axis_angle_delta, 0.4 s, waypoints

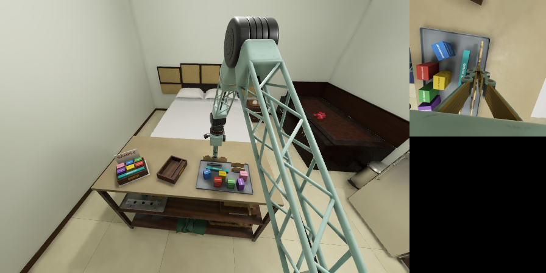R 800 199 900, 2 0 -100, 100 -3 2, 4. Camera 67 217 1665, 79 7 -62, 8 -100 0

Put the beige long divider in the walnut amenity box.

position: -1.0 4.0 5.2; rotation: 0.01 0.05 1.00 9.2; gripper: 0.0
